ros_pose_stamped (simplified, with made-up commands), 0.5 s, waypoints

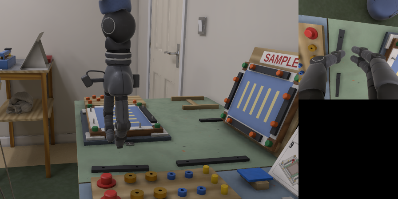R 670 -384 72, 0 0 -100, -26 97 0, 15, tips 0 -20 176, 15 19 178, -15 18 178. Base. Camera 721 -1117 339, 3 97 -23, 100 -2 3
pose: {position: {x: 0.6703, y: -0.3837, z: 0.0722}, orientation: {x: -0.130, y: 0.991, z: 0.001, w: 0.001}}
gripper: {position: 0.0155}
thumb: {thumb_x: 0.0000, thumb_y: -0.0199, thumb_z: 0.1763}
index: {index_x: 0.0152, index_y: 0.0185, index_z: 0.1780}
middle: {middle_x: -0.0152, middle_y: 0.0177, middle_z: 0.1778}
base: {forward: 0.0000, left: 0.0000, turn_left: 0.000}

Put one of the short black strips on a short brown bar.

pose: {position: {x: 0.6624, y: -0.4182, z: 0.0621}, orientation: {x: -0.049, y: 0.999, z: -0.004, w: -0.001}}
gripper: {position: 0.0159}
thumb: {thumb_x: 0.0000, thumb_y: -0.0194, thumb_z: 0.1762}
index: {index_x: 0.0152, index_y: 0.0184, index_z: 0.1781}
middle: {middle_x: -0.0152, middle_y: 0.0181, middle_z: 0.1778}
